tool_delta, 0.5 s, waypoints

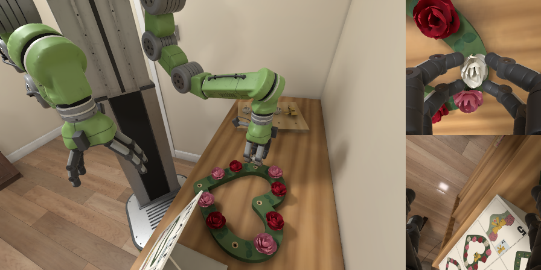R -243 304 307, 0 100 0, 98 0 18, 126, tips 18 -74 147, 18 74 147, -18 74 147, -18 -74 147. L 146 445 464, 0 100 0, 55 0 83, 22, tips 19 20 145, 18 -18 145, -18 -18 145, -18 19 145. Base. Camera 512, -5 58 81, 100 8 0

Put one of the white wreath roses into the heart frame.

R500500500 L501500518500500500485t500498500i500504499m500505499r500495499 B500500500
